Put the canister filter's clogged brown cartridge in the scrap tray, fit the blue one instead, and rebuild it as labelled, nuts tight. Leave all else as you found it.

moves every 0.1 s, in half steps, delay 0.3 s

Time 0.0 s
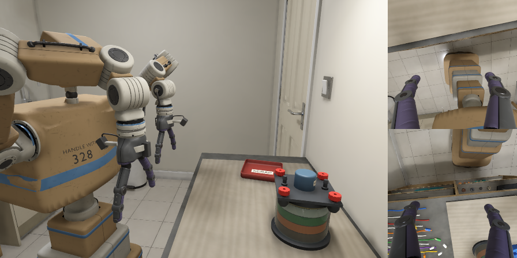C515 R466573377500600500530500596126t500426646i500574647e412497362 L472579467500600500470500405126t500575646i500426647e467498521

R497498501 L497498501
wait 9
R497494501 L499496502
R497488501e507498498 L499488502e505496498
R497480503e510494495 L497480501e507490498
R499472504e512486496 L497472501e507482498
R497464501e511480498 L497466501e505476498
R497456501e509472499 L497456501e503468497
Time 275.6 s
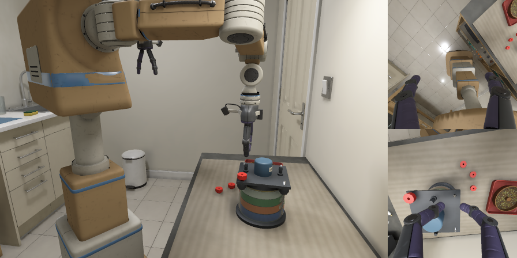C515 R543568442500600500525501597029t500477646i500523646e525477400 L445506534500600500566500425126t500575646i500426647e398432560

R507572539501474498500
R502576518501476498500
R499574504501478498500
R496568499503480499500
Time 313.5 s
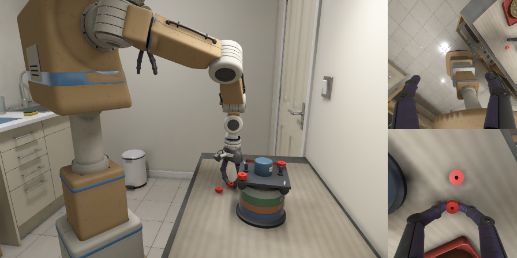C515 R533607461500600501432499574018t500482646i500517646e521495424 L445506534500600500566500425126t500575646i500426647e398432560

R498446495498392499500e508470490
R498446493500390500500e507466486
R500446489500390500500e508464490
R500444487498388499500e505464487
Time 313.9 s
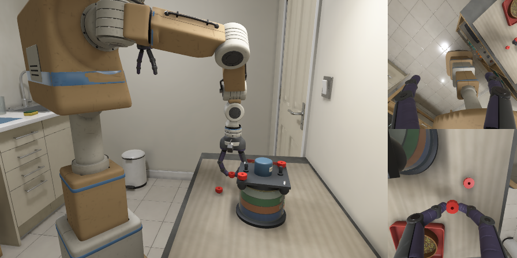C515 R533595460500600500400500509019t500482645i500517646e524486421 L445506534500600500566500425126t500575646i500426647e398432560

R499446485498388499500e503470480
R501450479500388500500e505470476
R503452475500390500500e504474472
R502456471500392500500e500476470
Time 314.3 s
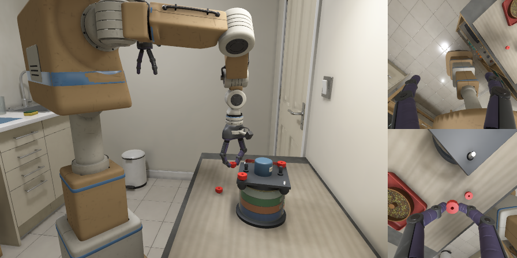C515 R534584458500600500425500434019t500482645i500517646e525478416 L445506534500600500566500425126t500575646i500426647e398432560

R502460465498390499500e501484464
R505466459498388499500e499486461
R506470455500388500500e497482463
R507476453500392500500e496490460
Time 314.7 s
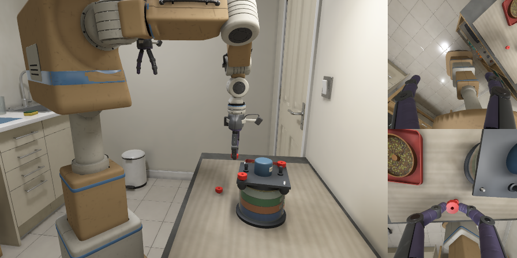C515 R535575452500600500497500400019t500482645i500517646e526472408 L445506534500600500566500425126t500575646i500426647e398432560

R505480453500400500500e494494457
R505486457500438500500e494496464
R503492463
R501500475
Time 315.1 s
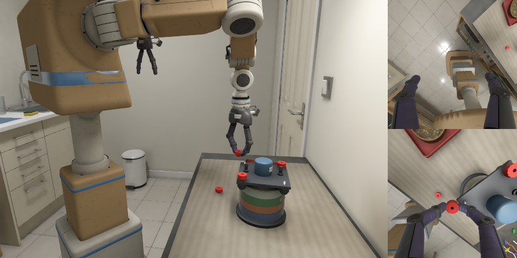C515 R537570442500600500570500429019t500482645i500517646e525470397 L445506534500600500566500425126t500575646i500426647e398432560

R500504487498500499500
R500504496
hold
R496496499
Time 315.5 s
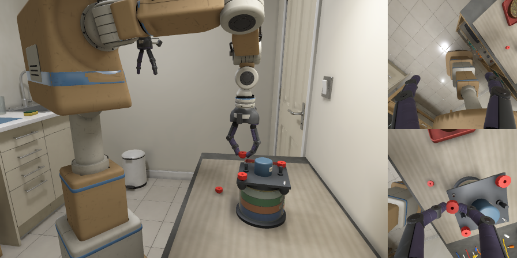C515 R538569435500600500582500443019t500482645i500517646e524470392 L445506534500600500566500425126t500575646i500426647e398432560

hold
hold
hold
hold
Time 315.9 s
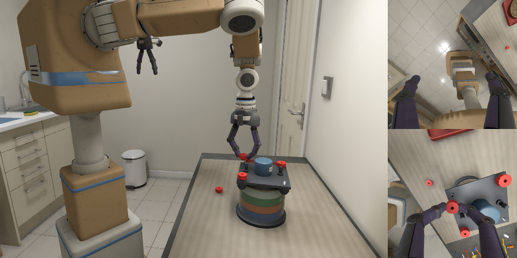C515 R538570435500600500582500443019t500482645i500517646e524470392 L445506534500600500566500425126t500575646i500426647e398432560

R497498503
R500500506
R502500507
R502500507
R502500507
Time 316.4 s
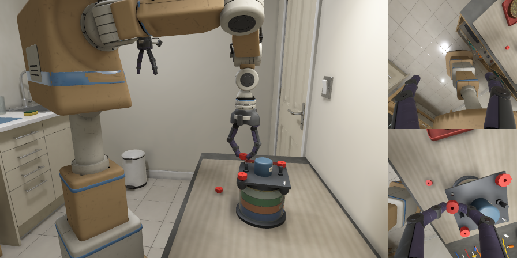C515 R538570435500600500582500443019t500482645i500517646e524470393 L445506534500600500566500425126t500575646i500426647e398432560

R502500507
R500500506
R500500506
R500502506
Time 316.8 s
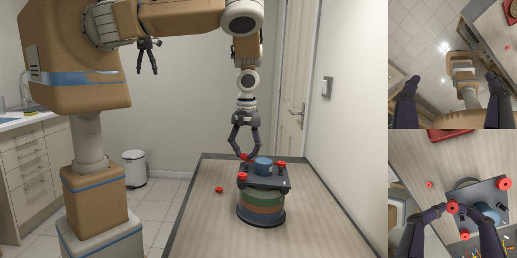C515 R539571437500600500582500443019t500482645i500517646e524471395 L445506534500600500566500425126t500575646i500426647e398432560

R499504504
R497504501
R498504499
R496502499
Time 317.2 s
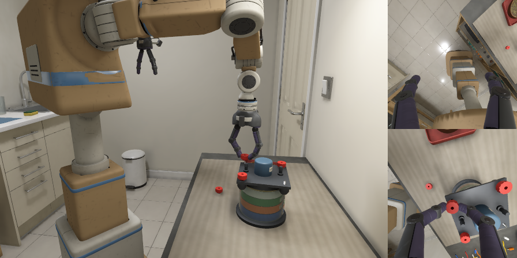C515 R540572438500600500582500443019t500482645i500517646e525471397 L445506534500600500566500425126t500575646i500426647e398432560

R496502499
R496502500
R496502500
R498502499
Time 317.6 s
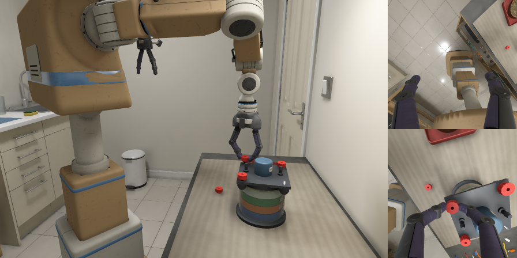C515 R540573438500600500582500443019t500482645i500517646e525472397 L445506534500600500566500425126t500575646i500426647e398432560

R498502499
Rt500511496
hold
Rt500512496i500483494
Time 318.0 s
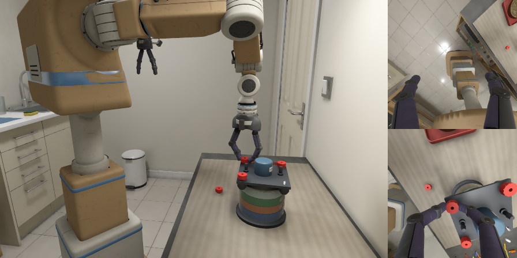C515 R540575438500600500582500443019t500482645i500517646e525473397 L445506534500600500566500425126t500575646i500426647e398432560

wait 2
R496498499500546500500
R496498499500592500500t500513495i500482493
R496498499500610500500
R496498500500612500500
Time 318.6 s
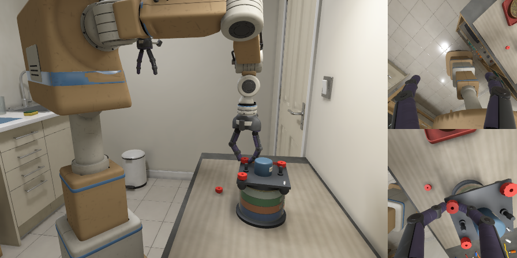C515 R540575438500600500574500432018t500483646i500517646e525473397 L445506534500600500566500425126t500575646i500426647e398432560

R496498500500612500500
R496498500500614500500e501510503
R496498500500614500500
R496498500500610500500
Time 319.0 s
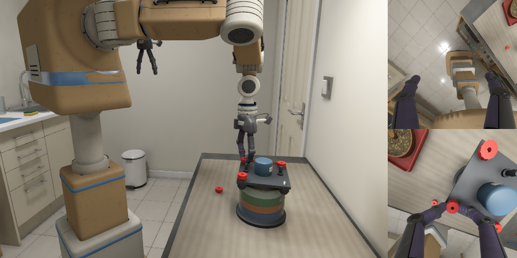C515 R540575438500600500501500400018t500483646i500517646e525476395 L445506534500600500566500425126t500575646i500426647e398432560

R496498500500612500500
R495498502500614500500
R495498502500612500500e500508504
R495498502500612500500
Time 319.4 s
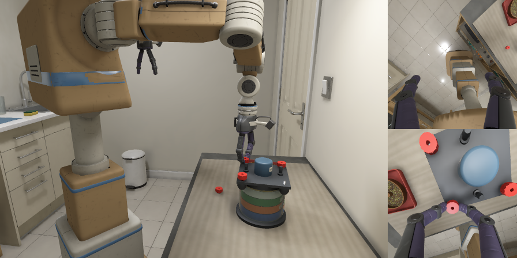C515 R540575438500600500426500433018t500483646i500517646e524478394 L445506534500600500566500425126t500575646i500426647e398432560

R495498502500612500500
R495500502500612500500
R494498504502614501500
R496498505502610501500e500508504
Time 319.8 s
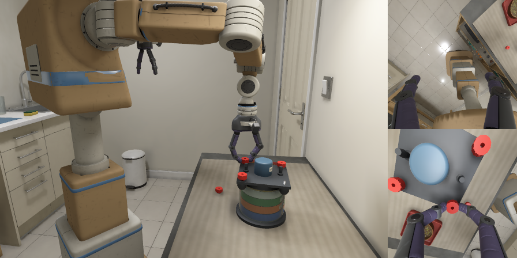C515 R540575438500600500400500509018t500483646i500517646e524480394 L445506534500600500566500425126t500575646i500426647e398432560

R497500503500610500500
R497498503500612500500
R497498503500612500500
R497500503502614501500
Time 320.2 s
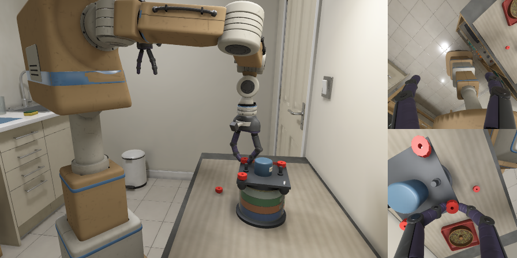C515 R540575438500600500440500580018t500482646i500517646e524482393 L445506534500600500566500425126t500575646i500426647e398432560

R499500504502614501500e500508504
R499498504500612500500
R499498504500614500500
R497500503500612500500e502500507
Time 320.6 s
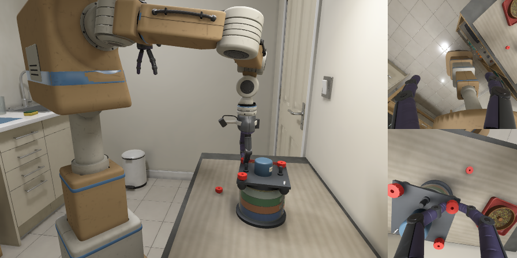C515 R540575438500600500519500598018t500482646i500517646e523484393 L445506534500600500566500425126t500575646i500426647e398432560

R497498501500614500500
R497498501500602500500
R497500501501566498500
R497498501501524498500e502494505
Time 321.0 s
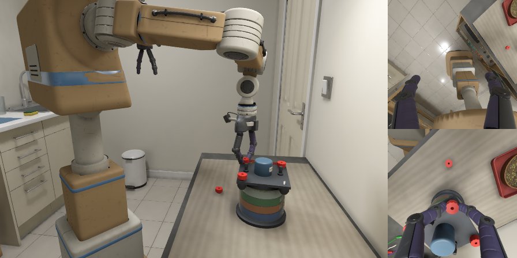C515 R540575438500600499586500552018t500482646i500517646e524485393 L445506534500600500566500425126t500575646i500426647e398432560

hold
hold
hold
Rt500510496i500487495
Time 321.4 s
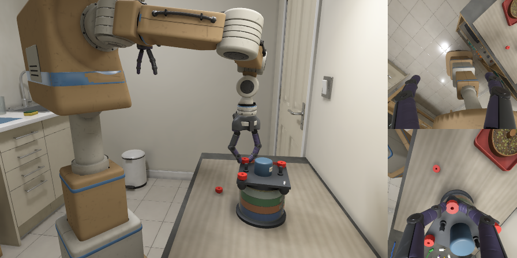C515 R540575438500600500597500524018t500482646i500517646e524484393 L445506534500600500566500425126t500575646i500426647e398432560

R497498501500496500500t500503499i500495499
R497498501500486500500t500499500i500501500
R497500501500470500500t500497500i500503500
R497498501500438500500t500496500i500504500
R497496501501410498500
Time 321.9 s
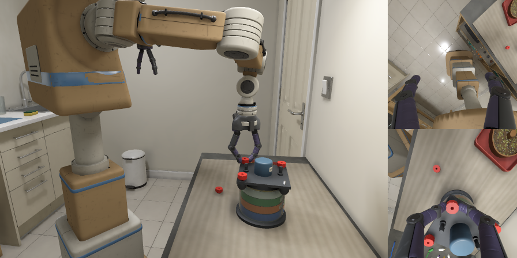C515 R540575438500600500596500528020t500481646i500518646e524484393 L445506534500600500566500425126t500575646i500426647e398432560

R496496500501396498500
R496496499500392500500
R498496499500392500500i500501500
R497496501500394500500
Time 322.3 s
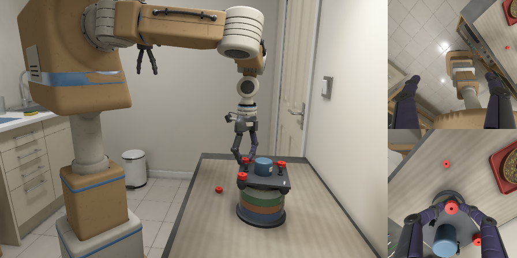C515 R540575438500600500565500576028t500477646i500521646e524484393 L445506534500600500566500425126t500575646i500426647e398432560

R496496500500394500500i500501500e503490510
R496496500500392500500
R496496500501392498500
R496498499501392498500t500499500
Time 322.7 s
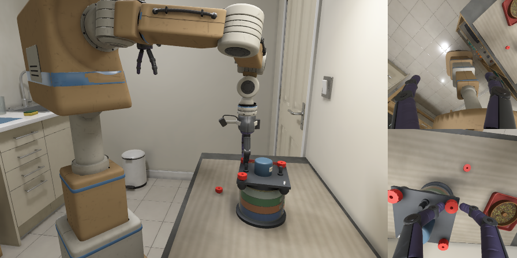C515 R540575438500600500491500600029t500477646i500522646e524482393 L445506534500600500566500425126t500575646i500426647e398432560

R498496499500394500500e503486510
R498496499500392500500
R497496501500394500500
R496496500501394498500
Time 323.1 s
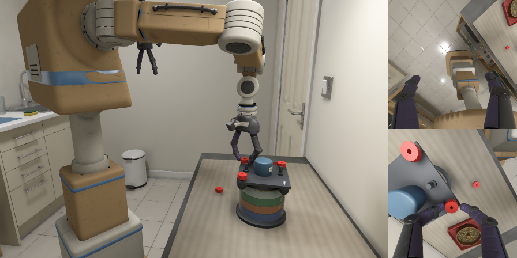C515 R540575438500600500422500562030t500476646i500523646e524480394 L445506534500600500566500425126t500575646i500426647e398432560

R496496499501394498500
R496496499500394500500
R497496501500392500500e503488514
R497496501501396498500
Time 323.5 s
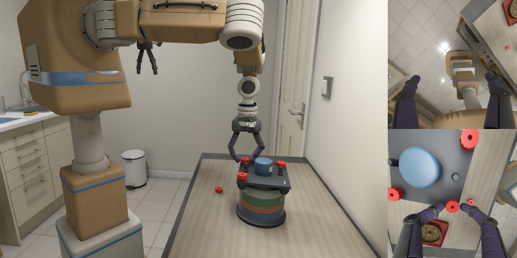C515 R540575438500600500401500489030t500476646i500523646e524478394 L445506534500600500566500425126t500575646i500426647e398432560

R498496499501394498500
R496498499500392500500
R496496500500392500500e503484514
R496496500501396498500t500504500i500495500
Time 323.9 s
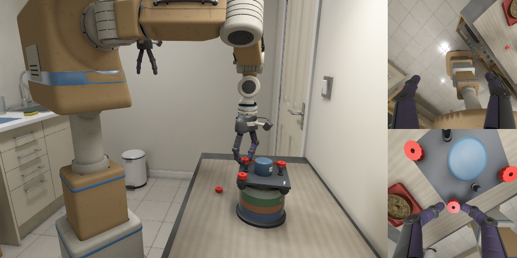C515 R540575438500600500439500421030t500476646i500523646e525476396 L445506534500600500566500425126t500575646i500426647e398432560

R498496499501414498500
R496496499500434500500t500504500i500495500e501506503
R496496500500462500500t500504500i500501500
R497498501500490500500t500504500
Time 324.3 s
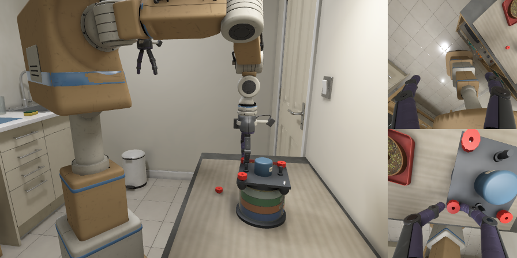C515 R540575438500600500507500400025t500479646i500520647e525473397 L445506534500600500566500425126t500575646i500426647e398432560

R497498501500510500500t500504500
R496496499500528500500t500503499i500491498
R496496499500564500500t500507497i500484495
R498496499498596499500t500511495i500478492
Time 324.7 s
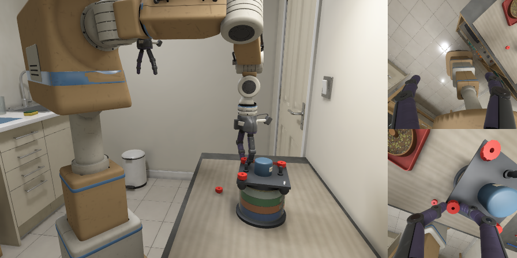C515 R540575439499600500521500402022t500483646i500521647e525474397 L445506534500600500566500425126t500575646i500426647e398432560

R497496501498610499500t500512495i500481493
R496496500500616500500t500513495i500481493
R496496500500616500500
R496496500500614500500
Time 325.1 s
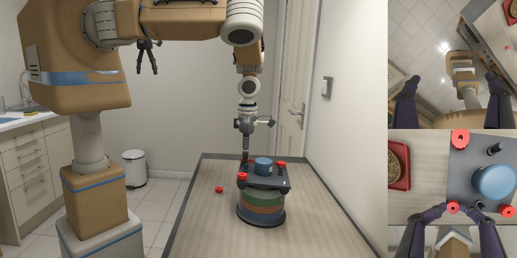C515 R540575438499600499460499408018t500483646i500518646e525477396 L445506534500600500566500425126t500575646i500426647e398432560

R496496500500616500500e501506503
R495496502500614500500
R495496502500616500500e499504502
R497496503500614500500
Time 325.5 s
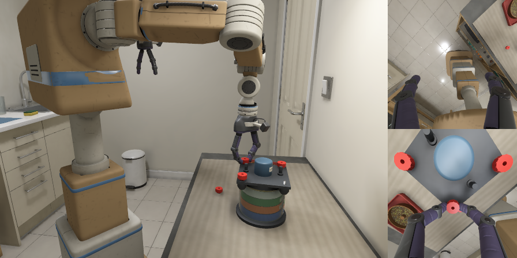C515 R540575438500600500405500470018t500483646i500518646e524479394 L445506534500600500566500425126t500575646i500426647e398432560

R497498503500614500500
R497496503500616500500
R497496503500616500500
R497498503500614500500e500506504
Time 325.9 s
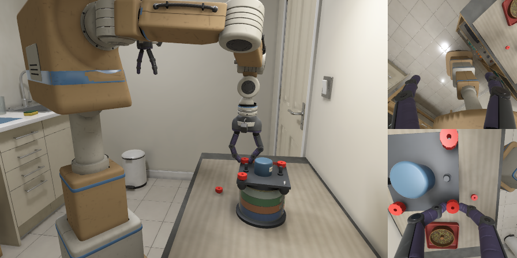C515 R540575438500600500415500552018t500483646i500518647e524480394 L445506534500600500566500425126t500575646i500426647e398432560

R497496503500616500500
R497496503500616500500
R497498503502614501500
R497498503502618501500
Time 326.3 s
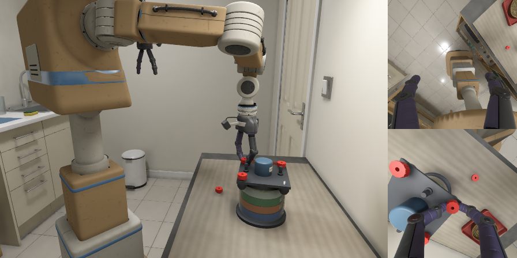C515 R540575438500600500485500599018t500483646i500517646e524482394 L445506534500600500566500425126t500575646i500426647e398432560

R497496503500618500500e500506504
R497496503500614500500
R497498503500616500500
R497498503500610500500
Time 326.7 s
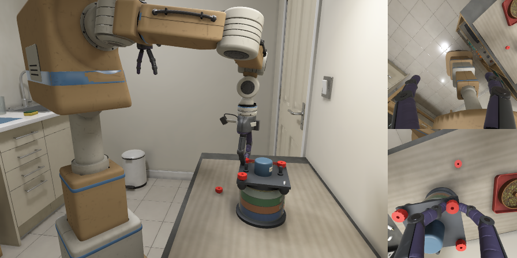C515 R540575438500600500564500577018t500483646i500517646e524484393 L445506534500600500566500425126t500575646i500426647e398432560

R497496503501566498500
R497498503501524498500
hold
hold
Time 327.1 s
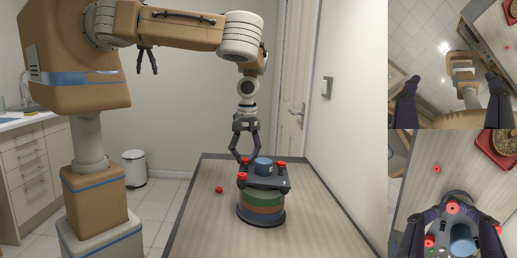C515 R540575438500600500599500516018t500483646i500517647e523486393 L445506534500600500566500425126t500575646i500426647e398432560

R497496501500500500500
hold
hold
hold
R496496500500500500500
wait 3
Ri500483493
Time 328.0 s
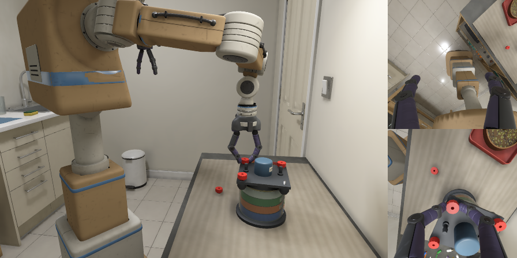C515 R540575438500600500599500513018t500483646i500518647e523486393 L445506534500600500566500425126t500575646i500426647e398432560

R497498501500498500500t500506498i500491497
R497498503500494500500t500499500i500500501
R497496503501484498500t500498500i500502500
R497498501501470498500t500496500i500504500
R498498499500438500500t500496500i500504499e504488508
R498496499500404500500
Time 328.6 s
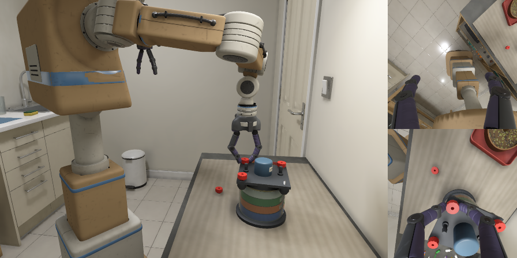C515 R540575438500600500598500518022t500481646i500519647e523486393 L445506534500600500566500425126t500575646i500426647e398432560

R498494499500388500500
R496494499500386500500e502486505
R496494499501384498500
R496494500501382498500
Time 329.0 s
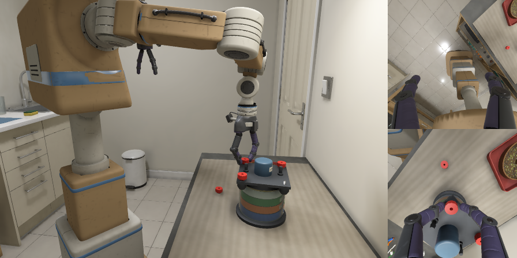C515 R540575438500600500569500572029t500477646i500523647e524484393 L445506534500600500566500425126t500575646i500426647e398432560

R496496500500384500500
R497496501500384500500
R498496499500386500500e503486510
R496496499500382500500t500499500
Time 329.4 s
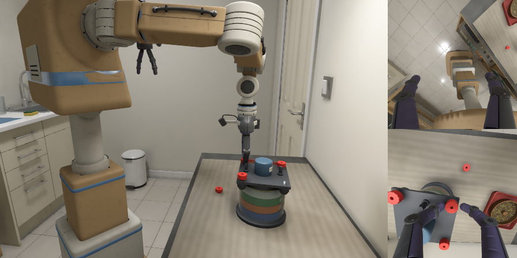C515 R540575438500600500490500599030t500477646i500523646e524482393 L445506534500600500566500425126t500575646i500426647e398432560

R496496500501382498500
R496496500501386498500
R498496499501384498500
R498496499500386500500
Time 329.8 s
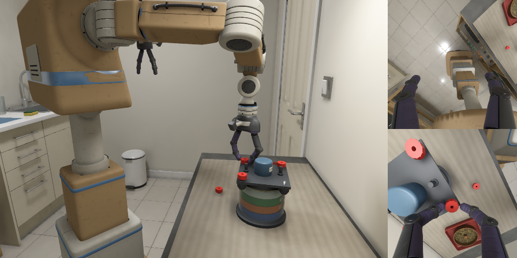C515 R540575438500600501418499557030t500476646i500523646e524479394 L445506534500600500566500425126t500575646i500426647e398432560

R496498500498384499500
R496496500501384498500
R497496501501384498500
R496496499500386500500
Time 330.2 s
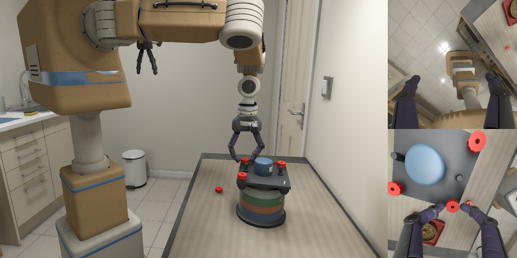C515 R540575438499600500403499476030t500476646i500523646e525478395 L445506534500600500566500425126t500575646i500426647e398432560

R498496499500386500500e503484514
R498496499501386498500
R496496500501384498500
R496496499500384500500
